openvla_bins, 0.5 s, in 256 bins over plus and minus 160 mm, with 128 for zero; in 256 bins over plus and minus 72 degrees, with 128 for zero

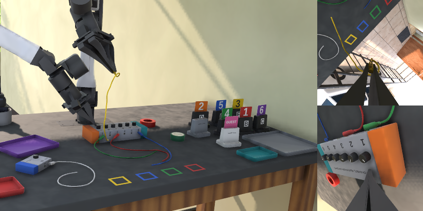R -210 57 1390, 50 76 41, -76 62 -22, 0. L -128 -102 1195, 40 88 -27, 82 -47 -32, 7. Camera 434, 8 -97 -22

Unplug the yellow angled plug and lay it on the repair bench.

128 128 128 128 128 128 0 88 168 48 116 178 123 6
